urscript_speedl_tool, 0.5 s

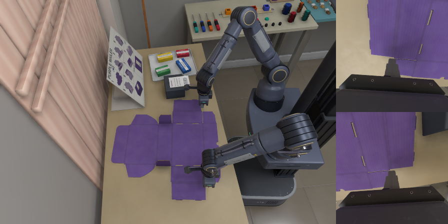R 128 1082 789, -1 100 1, 4 -1 100, 0. L 115 1082 371, 0 100 -1, 3 1 100, 0. Base. Camera 1928, -4 82 57, 100 5 0

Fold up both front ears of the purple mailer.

speedl(in_tool([-0.052, 0.012, 0.042, -0.04, 0.01, -0.02]), a=5) # right
rq_move(255) # right
speedl(in_tool([-0.052, -0.009, 0.043, 0.04, 0.01, 0.00]), a=5) # left
rq_move(254) # left
set_base([0.000, 0.000, 0.000])
